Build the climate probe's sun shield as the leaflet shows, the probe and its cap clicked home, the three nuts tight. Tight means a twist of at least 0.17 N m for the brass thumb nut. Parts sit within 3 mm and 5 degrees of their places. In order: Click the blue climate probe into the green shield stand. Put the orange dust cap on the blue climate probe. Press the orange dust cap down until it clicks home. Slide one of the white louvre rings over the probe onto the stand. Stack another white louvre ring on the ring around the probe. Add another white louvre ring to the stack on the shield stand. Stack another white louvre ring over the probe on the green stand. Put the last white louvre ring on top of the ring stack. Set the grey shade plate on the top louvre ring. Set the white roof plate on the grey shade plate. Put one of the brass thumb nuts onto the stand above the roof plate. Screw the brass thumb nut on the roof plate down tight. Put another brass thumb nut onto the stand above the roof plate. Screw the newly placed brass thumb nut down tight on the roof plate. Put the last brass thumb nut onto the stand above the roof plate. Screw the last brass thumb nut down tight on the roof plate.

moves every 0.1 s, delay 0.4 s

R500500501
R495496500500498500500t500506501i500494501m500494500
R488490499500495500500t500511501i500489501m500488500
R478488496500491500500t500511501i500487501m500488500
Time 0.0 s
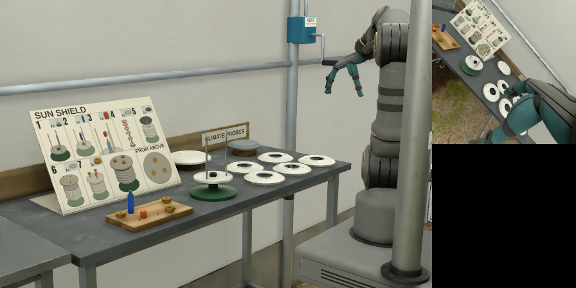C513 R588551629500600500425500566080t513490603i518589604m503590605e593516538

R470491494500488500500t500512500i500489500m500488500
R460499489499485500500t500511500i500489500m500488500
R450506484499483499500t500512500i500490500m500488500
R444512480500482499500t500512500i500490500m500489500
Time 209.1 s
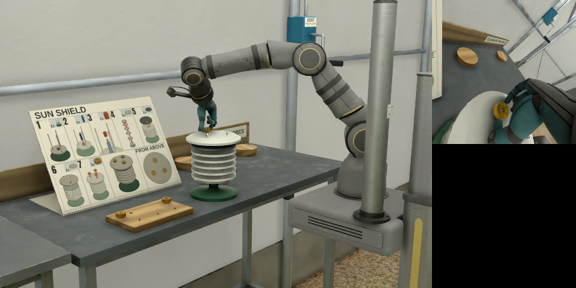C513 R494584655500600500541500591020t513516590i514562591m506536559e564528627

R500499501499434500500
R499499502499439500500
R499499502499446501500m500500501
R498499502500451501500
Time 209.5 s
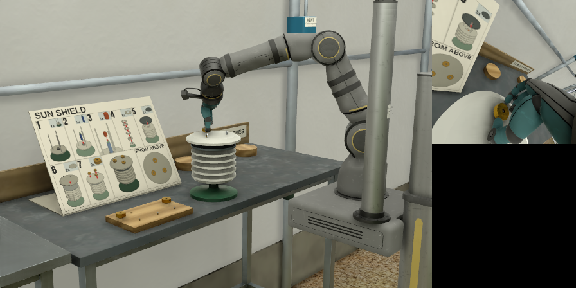C513 R494584656501600500465500594019t514517590i514562591m506536562e581519626

R499499502500453501500
R499499502500454500500
R498499502500452500500
R497499500500446500500
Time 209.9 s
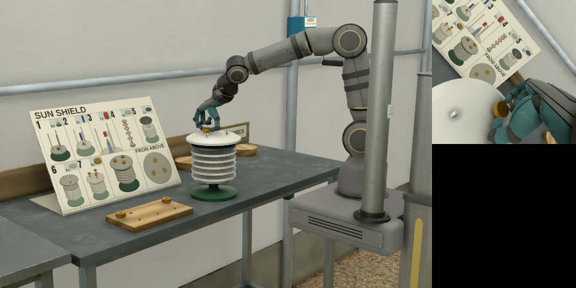C513 R494584656501600500416501554019t514517590i514562591m506536562e590516626

R497500500499439501500t500503500i500497500
R498500499499434501500t501505500i501495500
R499500500499433501500
R500499499500433500500i500495500
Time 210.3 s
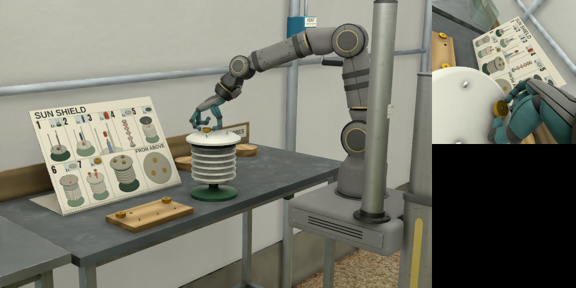C513 R493584656501600501400501499019t514518590i514562591m506536563e587517631

R500500500500444500500t499497500i500495500
R500500500500484500500t499497500i500499500
R501500501499528500500t500501499i501498499m500500499
R503499502500558500500t501505499i501496498m500500497
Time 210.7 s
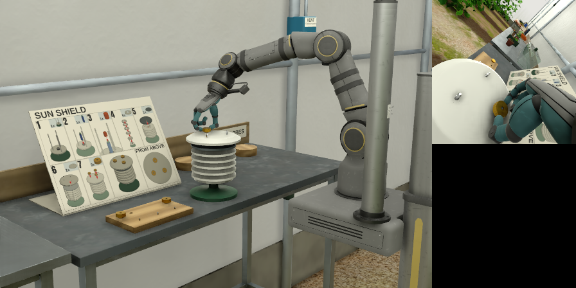C513 R492584656500600501441500420012t515522591i514557591m506536563e575525645

R503500503500566500500t501506498i501495497
R503500502500567500500m500500497
R503500502500565500500t501506498i501494498m500500497
R503499501500559501500
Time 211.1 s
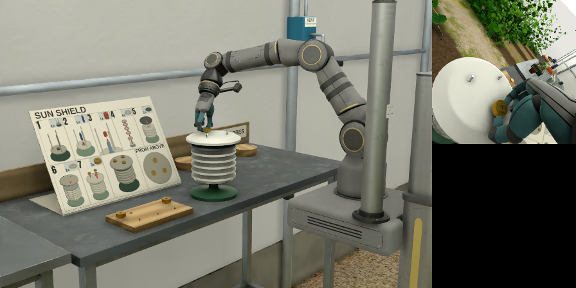C513 R492584656500600500440500420012t514521590i515555591m506536562e577524643

R502499500500552501500m500500497
R501500500500548501500i501493498
R500500499500547500500m500500497
R500500499500547500500
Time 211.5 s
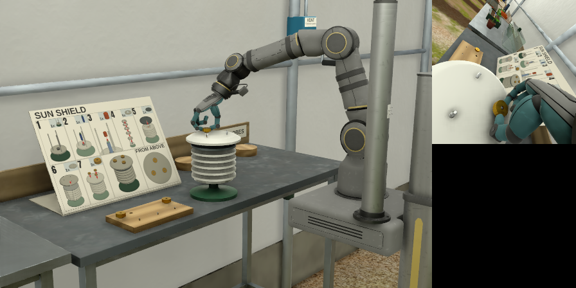C513 R493584656501600500401501489010t514523590i515555591m506536558e588517630

R500500499501550501500
R499500500501557501500m500501499
R499500500501563501500
R499500500501567500500
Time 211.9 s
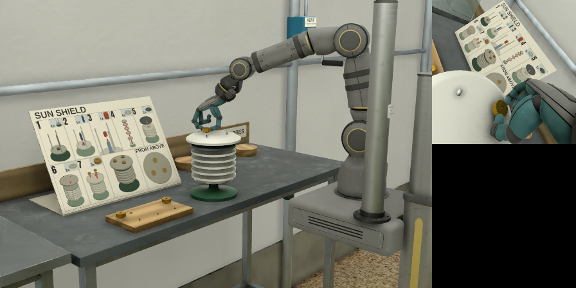C513 R494584656501600499416501554010t514523590i515555591m506536554e590516626

R498500500501567500500t501503499i500496499
R498500500501567500500t500501500i500500499
R499500501501546500500t501499500i500501500m500499500
R499500502501503499500t501498499i500502500
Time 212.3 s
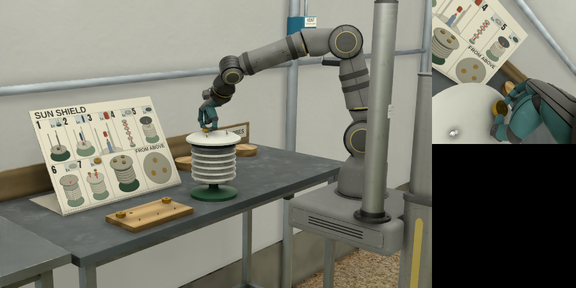C513 R494584656500600499465501594010t513523591i515554591m506537554e580519627

R500500503501462500500t501498499i500502500
R500499503500440500500t501497500i500503500
R500499503500434500500t501496500i500505500m500500503
R499499502500433500500t500496500i499504500m500500505
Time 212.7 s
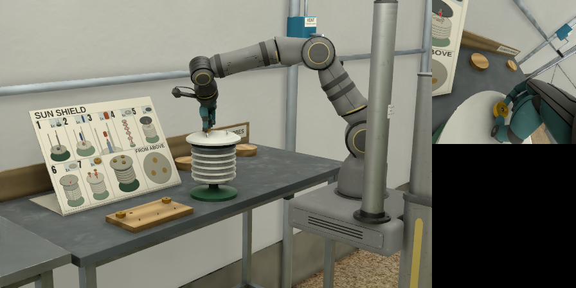C513 R494584655500600500530500595012t512521591i515556591m506537554e567526627

R500500502500436500500t501497500m500500505
R500499501500442500500t501500500m500500505
R499499502500448501500i500499500m500500505
R498499502500452501500t501505500i501495500
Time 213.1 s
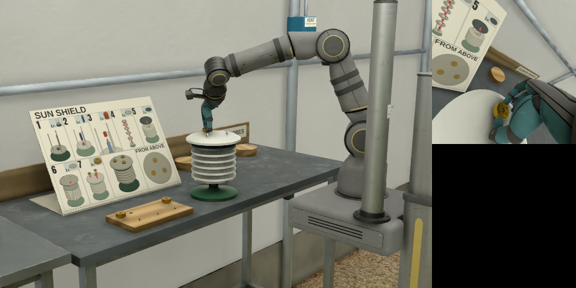C513 R494584656500600500454501589019t513517591i514560592m506536556e584518626

R499499502500454501500t500505500
R499499501500454500500t500505500i500495500
R498499501500449500500i500495500
R497499500500443501500t500502500i499500500
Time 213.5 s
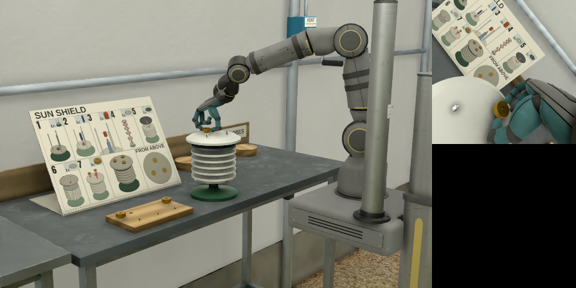C513 R494584656501600500408501540018t514517591i514560591m506536562e591516626

R498499500500468501500t500498499i500499499
R500500500500511501500t500501499i501497498m500500499
R502500500500543500500t500504498i501494497m500500497
R503499500500551501500t500506498i501493497
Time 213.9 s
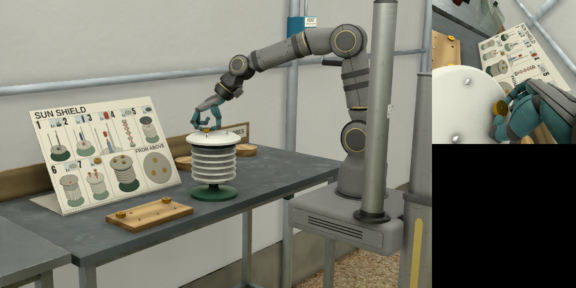C513 R493584656501600501401501488012t514522591i514556592m506536563e586518633

R502499500500548501500t501505498i501494498m500500497
R501499500500547501500t502505498i501493498m500500497
R501499499500547500500
R500499499500549500500m500500497
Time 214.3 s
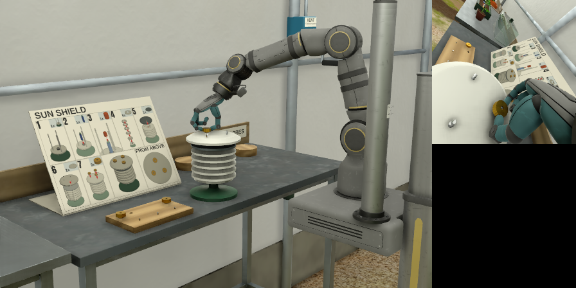C513 R493584656501600500400501500010t513522590i515554591m506536561e589517629

R500499499501555501500
R499499499502561501500
R499499500502565501500m500500497
R498499500501567500500t501504498i501495498m500500498
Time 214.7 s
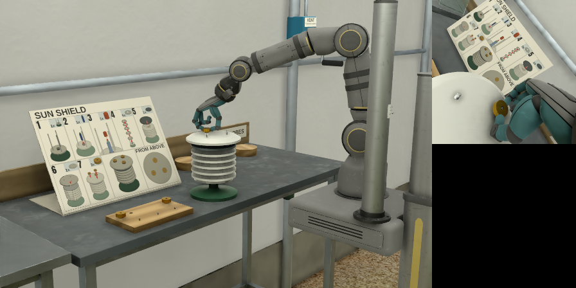C513 R494584656501600499417501555010t513523590i515554591m506536558e589516626

R498499500501567500500t501501499i500498499m500500501
R498500500501560500500t501500500i500501500
R499500501501521500500t502499500i500502500
R500500503501477500500t501498500i500502500
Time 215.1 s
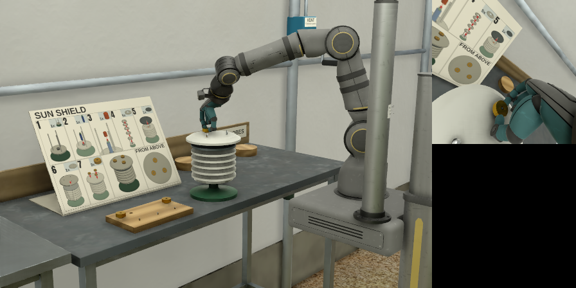C513 R495584656500600499477501597010t513523591i515554591m506536554e577520627

R501499503501445500500t501497500i500502500
R501499503500435500500t500495500i499505500m500500501
R500499502500433500500t500495500m500500503
R500499502500434500500t500497499m500500505
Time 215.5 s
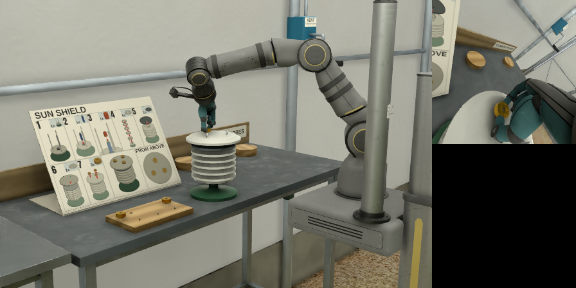C513 R494584655500600500529500596012t512522591i514556592m506536556e568524627

R499499501500440500500t501500499
R499499502500446501500m500500503
R498499502500451501500
R499499503500453501500
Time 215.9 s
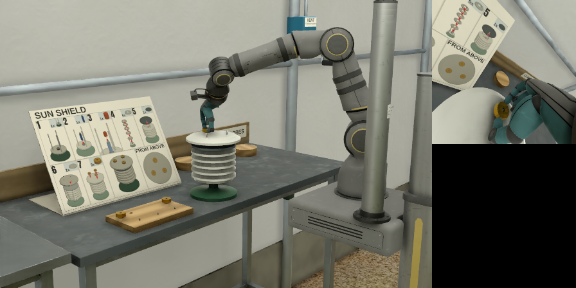C513 R494584656501600499452501588020t513516591i514561592m506536558e586517626

R499499502500454501500
R498499501500451501500
R498499500500445500500
R498499500500446501500
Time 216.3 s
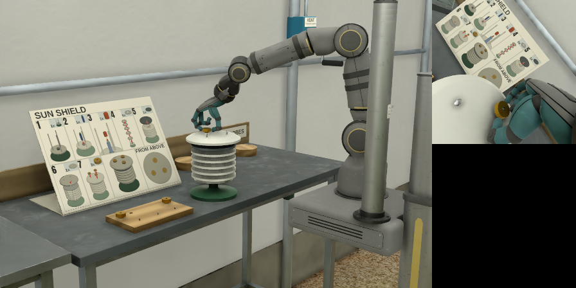C513 R494584656501600500405501532019t514517590i514561592m506536562e590516627

R499499500499464501500
R500499500499484501500
hold
R500500500
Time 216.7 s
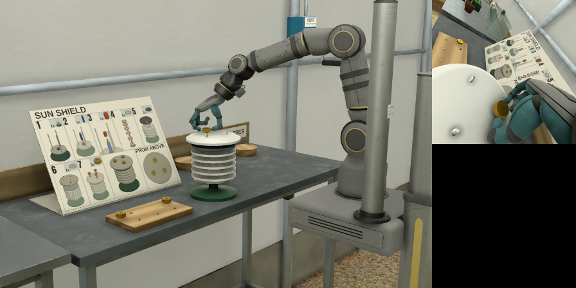C513 R493584656501600501403501477019t514517590i514561592m506536562e585518634

hold
hold
R500500499
Rt500504500i500495500
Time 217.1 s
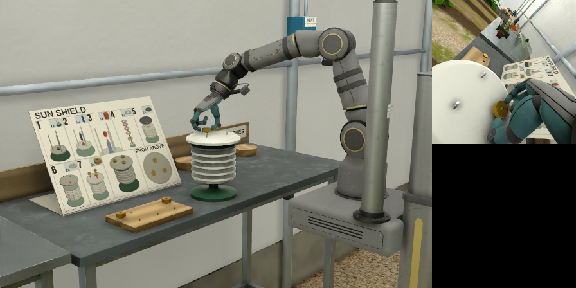C513 R493584656500600500410500455019t514517590i514561592m506536562e583520636

R501500499t500505500
Ri500495500
Ri501495500
Rt500497500i501495500
Rt500499500i500499499
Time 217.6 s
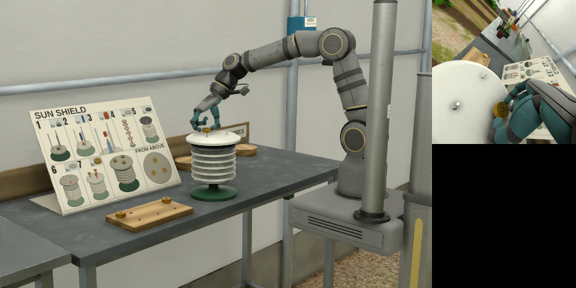C513 R493584656500600500410500456015t514519590i514558592m506536562e583519636

Rt501506498i501494496m500500499
Rt501513496i502489494m500500497
Rt502514495i503487493
Rt501513495m500500497
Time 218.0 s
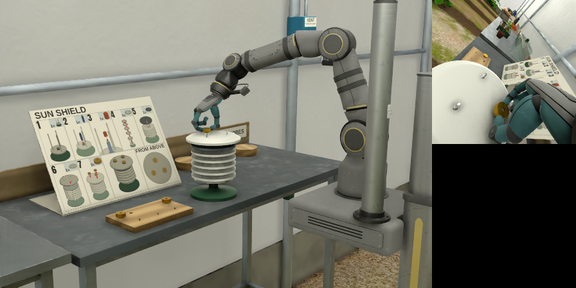C513 R493584656500600500410500456013t514519590i515554592m506536562e583519636

Rt501515494i502484492m500500497
hold
Rm500500497
hold
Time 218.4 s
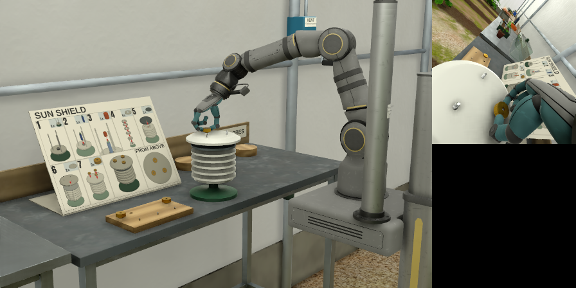C513 R493584656500600500410500456010t515522590i517554591m506536558e583519636

R501501499500501500500t506514493m500500497
R500501499500505500500
R500501499500509500500t507514493i492485491m500501498
R500501499500512500500
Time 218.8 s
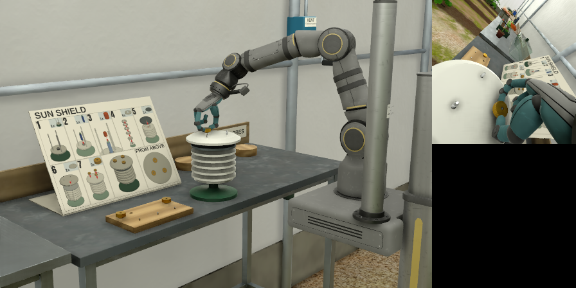C513 R493584656500600500410500456008t510523590i525552592m506536555e583519636

R500501500500513500500t508514493i494484490m500501499
R500501501500513500500
R500501501500512500500i500484491
R499501501500509500500
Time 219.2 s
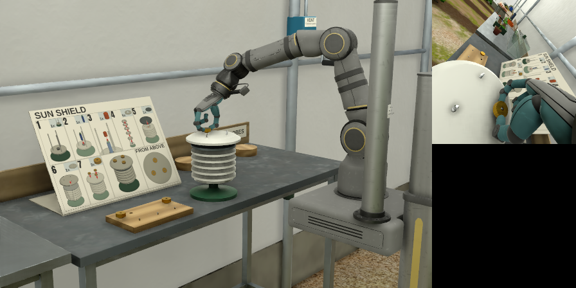C513 R493584656500600500406500466010t513523591i519554592m506537553e584519635

R499501501500506500500i503485492
R499501500500505500500
R500501500500504500500
R500501500500504500500
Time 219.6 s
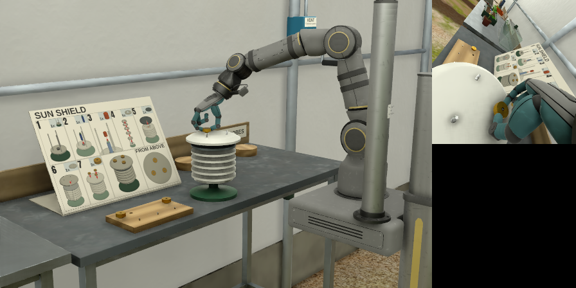C513 R493584656500600500402500479011t516522591i514554592m506537552e586518632

R500501500500508500500
R500501500500517500500
R500501500499523501500
R500501500499521501500
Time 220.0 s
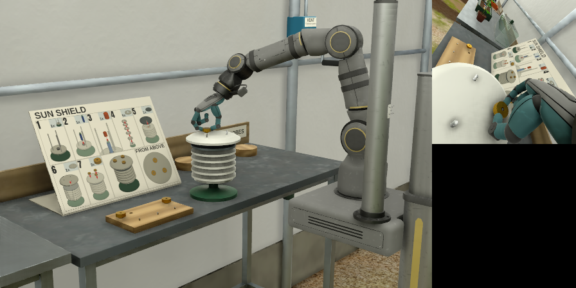C513 R493584656500600501401500483011t516522591i515554592m506537552e587518632

R500501500500516500500
R500501500500512499500
R500501500500511500500
R500501500500511500500
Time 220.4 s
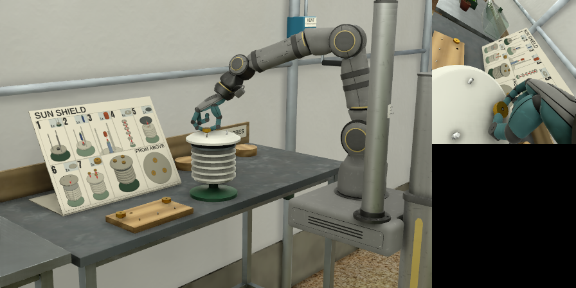C513 R493584656499600500400499505011t516522591i515554592m506537552e589517629

R500501500500514500500
R500501500500520500500
R500501500499524500500t502514493i503484491
R500501500500521500500
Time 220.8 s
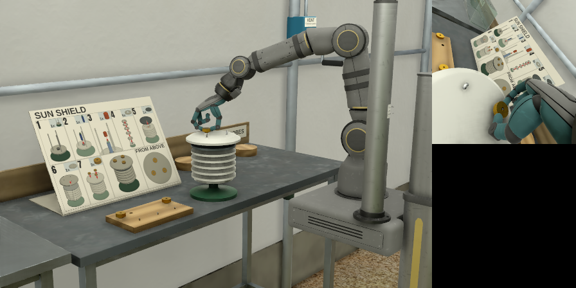C513 R493584656500600500402500520011t516522591i515554592m506537552e590516627

R500501500500516500500
R500501500500512500500
R500501500499511500500
R500501500500511500500
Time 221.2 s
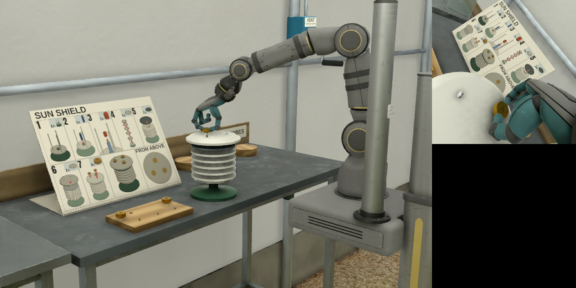C513 R493584656500600500411500545011t515522591i515554592m506537552e591516626

R500501500500514500500
R500501500500521500500
R500501500500525500500
R500501500500522501500
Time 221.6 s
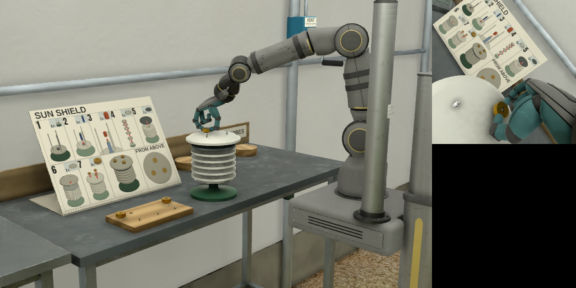C513 R494584656500600500417500556011t515522591i515554592m506537552e590516626

R500500500500516501500
R500500501500512500500
R500500501500511500500
R500500500500511500500
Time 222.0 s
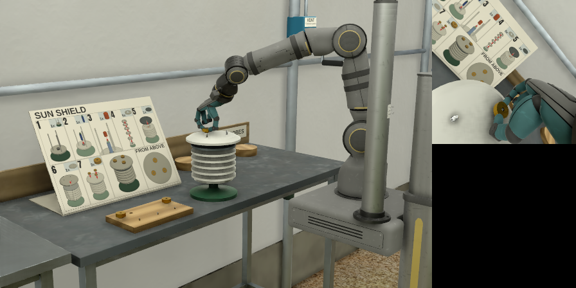C513 R494584656500600501436499577011t514522591i515554592m506537552e588517626

R500501500500514500500
R500501500499521500500
R500501500499524500500
R500501500500521500500
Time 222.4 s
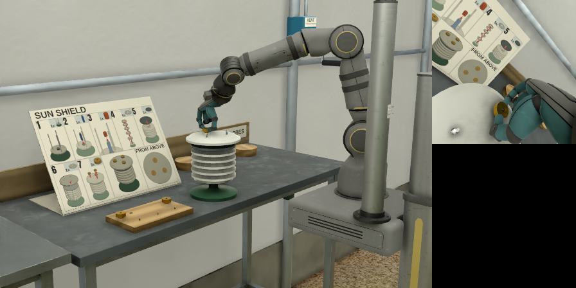C513 R494584656500600501445499584011t514522591i515554592m506537552e586517626

R500501500500516500500
R500501500500512500500
R501501500500511500500
R501501500500511500500
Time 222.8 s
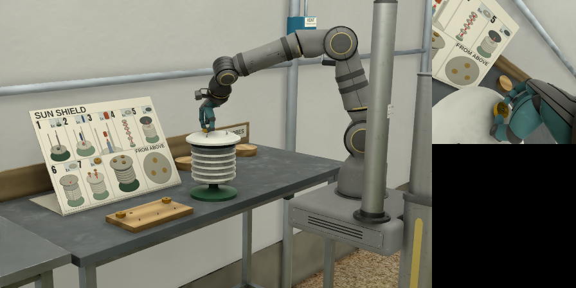C513 R494584656500600500470499595011t514523591i515554592m506537552e581519626

R500501500500511500500
R500501500499511500500
R500501500499511500500
R501501500499511500500
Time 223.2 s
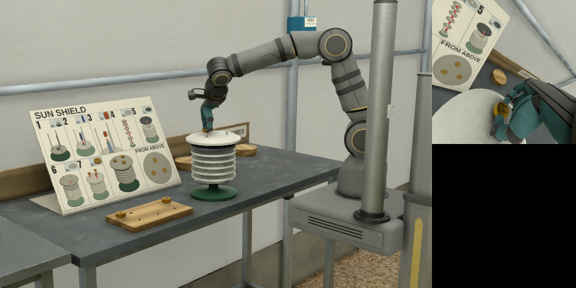C513 R494584656500600501482499598011t513523591i515554592m506537552e578520626

R501501500500511500500
R501501500500511500500
R500501500500511500500
R500501500499511500500
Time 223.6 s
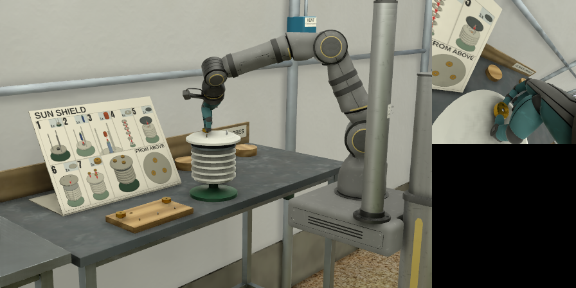C513 R494584656499600500495500600011t513523591i515554592m506537552e575521627

R500501500499511500500
R500501500500511500500
R501501500500511500500
R501501500500512500500
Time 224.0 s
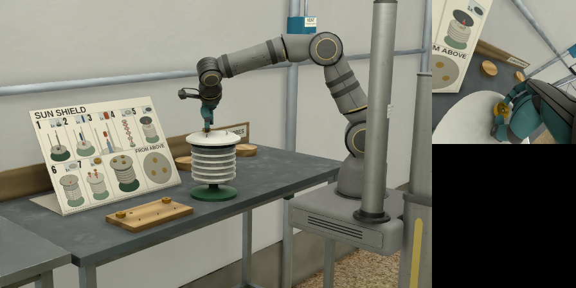C513 R494584656499600501508499600011t513523591i515554592m506537552e572522627

R501501500499512500500
R500501500499511500500
R500500501500499500500
hold
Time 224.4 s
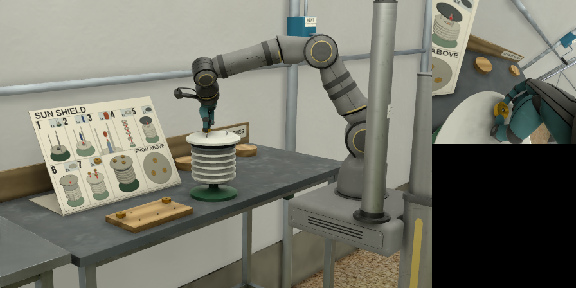C513 R494584655499600501521499598011t513523591i515554592m506537552e569524627

hold
hold
hold
R500500501500507500500
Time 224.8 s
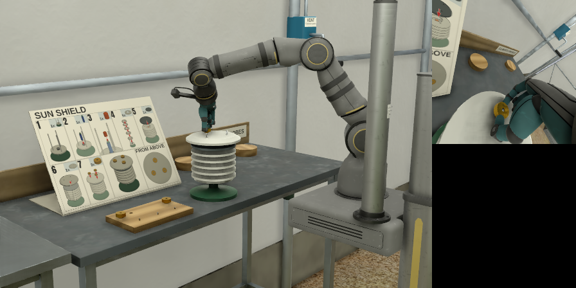C513 R494584655499600501524499597011t514523591i515554592m506537552e568525627

R501500500500513500500
R501500500500517500500
R501500500500517500500
R501500500500512500500
hold
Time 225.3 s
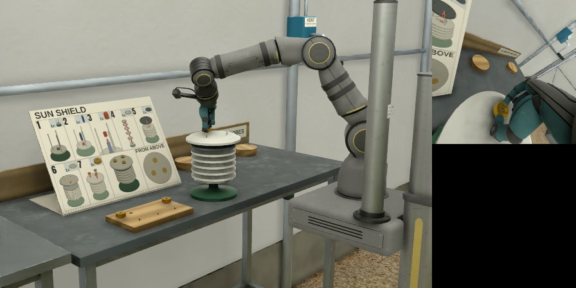C513 R494584655500600501530499595011t513523591i515554592m506537552e566526627

hold
hold
R500500501499508500500
R500500501499513500500t506515493i502485491
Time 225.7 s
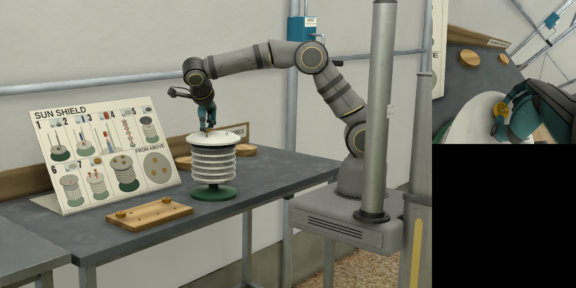C513 R494584655500600501544499590011t513523591i515554592m506537552e563528627

R500500501500513500500
hold
hold
hold
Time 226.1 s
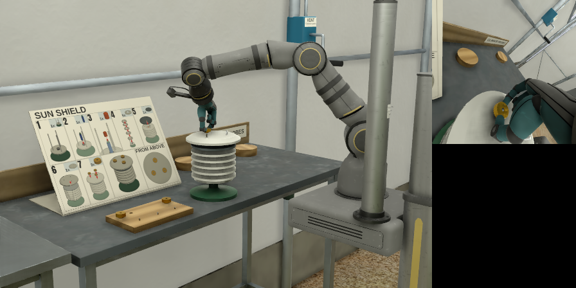C513 R494584655500600501550500586011t512523591i515554592m506537552e561529627

Rt503508497i501492496
R500500501t499500500i500499500
Rt500499500i500501500
Rt500498500i500502500
Rt501497500i500502500
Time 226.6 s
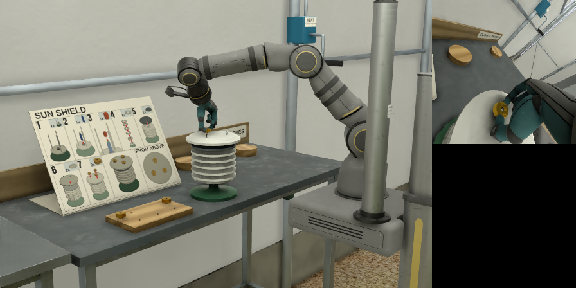C513 R494584655500600501555499583011t513523591i515554592m506537552e560530627

Rt500497500i500502500
Rt500495500i499506500m500499504
Rt501497499i499505499m500499505
Rt501499500m500500505
